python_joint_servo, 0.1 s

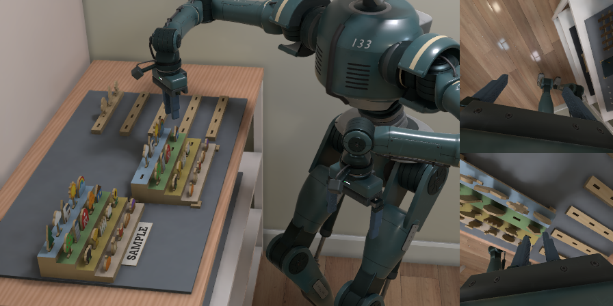R joints 69 77 -67 116 87 -94 44, 382 -360 135, 0 1 -100, -12 -99 -1, 26. L joints 80 70 -80 124 -93 92 -126, 369 282 130, 0 0 -100, 0 -100 0, 110. Torso joints 370. Base. Camera 1393 1149 1129, -53 -66 -53, -77 64 -2
right.servo_j([1.206, 1.348, -1.169, 2.021, 1.527, -1.646, 0.774])
right.gripper.move(0.026)
left.servo_j([1.395, 1.213, -1.395, 2.158, -1.616, 1.613, -2.202])
left.gripper.move(0.110)
torso.move(0.370)
base.move(0.000, 0.000, 0.000)

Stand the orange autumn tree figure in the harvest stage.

right.servo_j([1.181, 1.414, -1.150, 1.868, 1.525, -1.631, 1.056])
